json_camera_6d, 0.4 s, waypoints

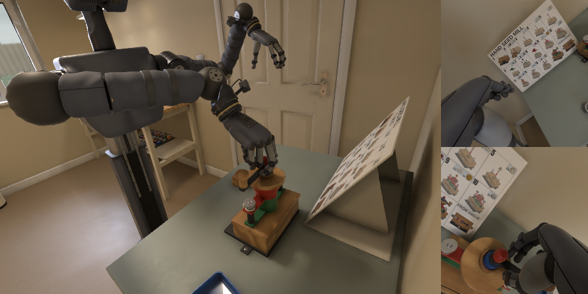R 91 47 506, 13 89 43, 74 20 -64, 19, tips 15 30 124, 24 64 125, 6 64 126, -10 40 66, -21 39 59. L 179 -322 844, 13 89 43, -70 -23 68, 96, tips 15 12 123, 21 -106 124, 4 -106 125, -13 -107 122, -28 -104 102. Camera 483, -13 -89 -43
{"right": {"position": [0.091, 0.047, 0.506], "rotation": [0.661, -0.402, 0.634, 0.739, 0.204, -0.642], "gripper": 0.019, "thumb": [0.015, 0.030, 0.124], "index": [0.024, 0.064, 0.125], "middle": [0.006, 0.064, 0.126], "ring": [-0.010, 0.040, 0.066], "little": [-0.021, 0.039, 0.059]}, "left": {"position": [0.179, -0.322, 0.844], "rotation": [-0.705, 0.390, -0.592, -0.697, -0.230, 0.679], "gripper": 0.096, "thumb": [0.015, 0.012, 0.123], "index": [0.021, -0.106, 0.124], "middle": [0.004, -0.106, 0.125], "ring": [-0.013, -0.107, 0.122], "little": [-0.028, -0.104, 0.102]}}

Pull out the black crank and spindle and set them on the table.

{"right": {"position": [0.092, 0.057, 0.510], "rotation": [0.664, -0.401, 0.631, 0.737, 0.205, -0.644], "gripper": 0.000, "thumb": [0.015, 0.037, 0.125], "index": [0.024, 0.056, 0.125], "middle": [0.006, 0.054, 0.126], "ring": [-0.010, 0.040, 0.065], "little": [-0.021, 0.039, 0.059]}, "left": {"position": [0.179, -0.322, 0.844], "rotation": [-0.705, 0.390, -0.592, -0.697, -0.230, 0.679], "gripper": 0.096, "thumb": [0.015, 0.012, 0.123], "index": [0.021, -0.106, 0.124], "middle": [0.004, -0.106, 0.125], "ring": [-0.013, -0.107, 0.122], "little": [-0.028, -0.104, 0.102]}}
